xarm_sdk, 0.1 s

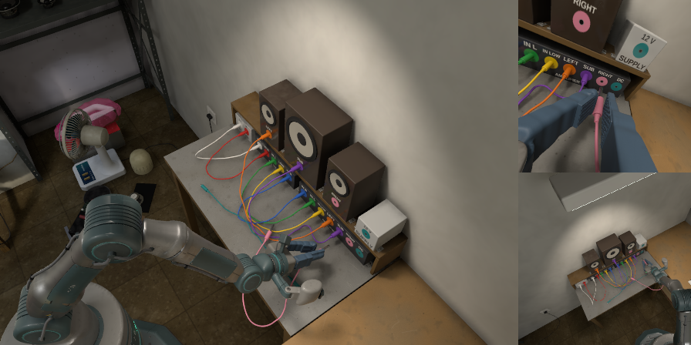R 751 -25 95, 91 16 -39, 23 -97 13, 12. Base. Camera 456 -517 1167, 16 60 -78, 95 -30 -3
arm.set_servo_cartesian([751.5, -24.6, 94.8, 161.7, -65.6, 30.0])
arm.set_gripper_position(115)
base.move(0.0, 0.0, 0.0)

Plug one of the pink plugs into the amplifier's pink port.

arm.set_servo_cartesian([786.2, -22.8, 65.5, 161.6, -65.6, 30.3])
arm.set_gripper_position(4)
base.move(0.1, 0.0, 0.0)
